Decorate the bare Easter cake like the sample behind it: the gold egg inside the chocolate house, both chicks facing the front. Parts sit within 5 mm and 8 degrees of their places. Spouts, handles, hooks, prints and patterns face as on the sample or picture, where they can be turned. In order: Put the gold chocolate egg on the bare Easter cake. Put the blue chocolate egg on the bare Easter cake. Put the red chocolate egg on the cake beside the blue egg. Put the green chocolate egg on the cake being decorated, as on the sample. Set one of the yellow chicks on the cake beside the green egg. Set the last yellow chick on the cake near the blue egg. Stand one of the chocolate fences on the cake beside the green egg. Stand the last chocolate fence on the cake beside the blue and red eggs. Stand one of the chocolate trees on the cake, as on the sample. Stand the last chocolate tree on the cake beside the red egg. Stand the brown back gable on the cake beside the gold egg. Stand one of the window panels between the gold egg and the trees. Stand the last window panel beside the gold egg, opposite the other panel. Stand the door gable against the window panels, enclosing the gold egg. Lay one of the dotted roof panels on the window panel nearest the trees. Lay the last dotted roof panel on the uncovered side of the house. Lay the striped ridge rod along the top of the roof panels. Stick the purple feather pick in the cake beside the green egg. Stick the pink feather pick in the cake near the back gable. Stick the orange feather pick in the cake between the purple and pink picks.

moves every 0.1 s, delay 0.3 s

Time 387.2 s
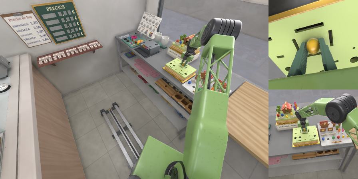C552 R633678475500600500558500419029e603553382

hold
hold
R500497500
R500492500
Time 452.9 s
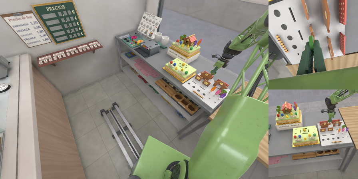C552 R673655421500600500582500558006e625519346

R472498547
R472499547
R472501548
R471502547
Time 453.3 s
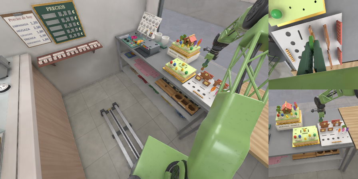C552 R663652439500600500582500558006e617525356

R472504547
R472506547
R472508547
R472509547
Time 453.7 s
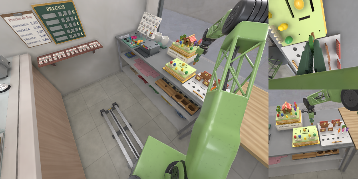C552 R650652460500600500582500558006e610535368

R472511547
R474514543
R477517538
R484516528
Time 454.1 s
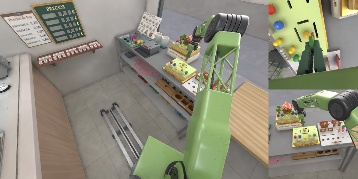C552 R638654480500600500582500558006e603550380

R490514517
R495509508
hold
R501502500500499500500
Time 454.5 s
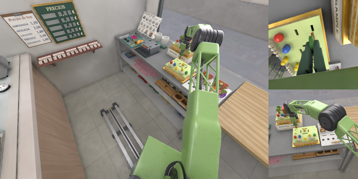C552 R627661498500600500582500558006e597569390

hold
R500500500
R500502500
R500506500
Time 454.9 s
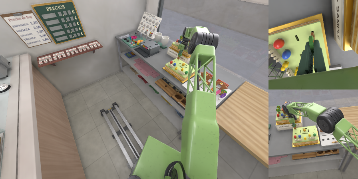C552 R626664501500600500581500558006e597573392

R500509500
R500509500
R500507500
R500508500
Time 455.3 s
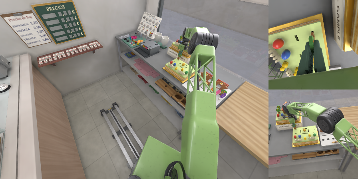C552 R626665501500600500581500559006e597573392

R500509500
R500510500
R500509500
hold
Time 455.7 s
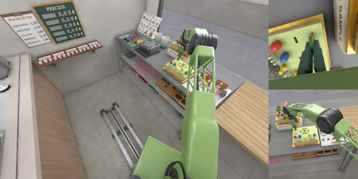C552 R626668501500600500581500558006e597575393

hold
hold
R501502500
R501500500500500500508
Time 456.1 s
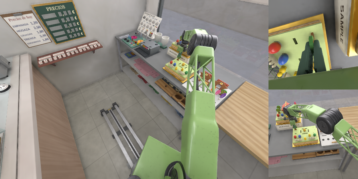C552 R626670501500600500581500558006e597575393

R500499500
hold
hold
R500499501
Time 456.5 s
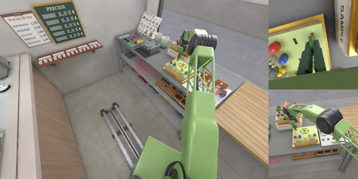C552 R626670500500600500581500558009e597575393

R500494500
R500486500
R501476500
R502472498500500500507
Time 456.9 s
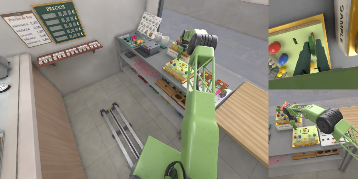C552 R626670501500600500581500558014e597575393

R506476490
R511483482
R519487470
R524489460
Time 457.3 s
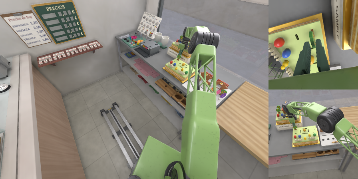C552 R626663500500600500581500558014e597571391

R528492454
R529496452
R529498451
R529498452
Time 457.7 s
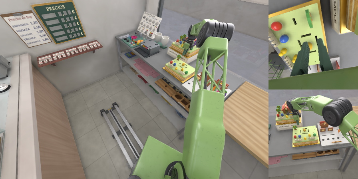C552 R632656490500600500581500558021e601555383

R530500452
R530501452
R530502452500501500500
R529503452
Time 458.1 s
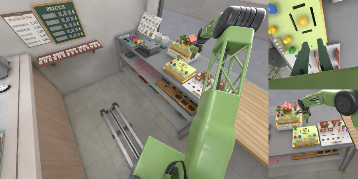C552 R644654470500600500581500559021e608539371

R529504452
R529504452
R530505452499500500500
R529506452
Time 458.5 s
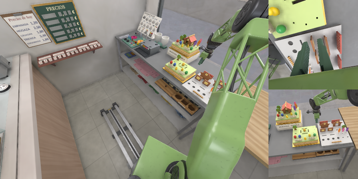C552 R657655449500600501582499558021e616528359

R529507453
R529507453
R530508452
R529509452
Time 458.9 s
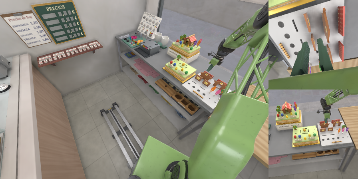C552 R670657428500600500582500558021e624521349

R529510453
R528512454
R526515458
R522516465
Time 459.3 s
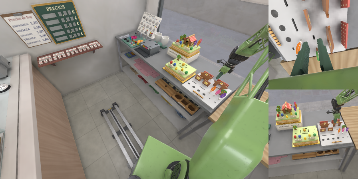C552 R684661405500600500582500558021e633518338

R514515476
R508512487
R503507495
R501502499500501500500
